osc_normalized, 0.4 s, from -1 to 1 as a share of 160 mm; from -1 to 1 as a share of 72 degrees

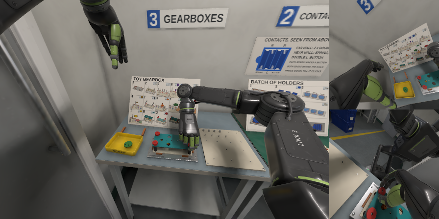R 390 -299 63, -2 -2 -100, -91 41 1, 20, tips 15 29 124, 24 64 125, 6 65 126, -10 40 66, -21 39 60. L 523 -82 391, -1 0 -100, -94 34 1, 96, tips 15 12 123, 21 -106 124, 4 -106 125, -13 -107 121, -28 -104 102. Base. Camera 104 -41 444, 79 -37 -50, -42 -91 0

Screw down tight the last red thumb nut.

[-0.006, -0.002, -0.005, -0.010, -0.015, -0.527, 0.95, 0.007, 0.083, -0.029, -0.008, -0.051, -0.016, -0.005, -0.048, -0.017, 0.000, 0.000, -0.028, 0.011, 0.001, -0.032, -0.002, -0.002, 0.001, 0.000, 0.000, 0.000, -1.00, 0.000, 0.000, 0.000, 0.000, 0.000, 0.000, 0.000, 0.000, 0.000, 0.000, 0.000, 0.000, 0.000, 0.000, 0.000, 0.000, 0.000, 0.000]
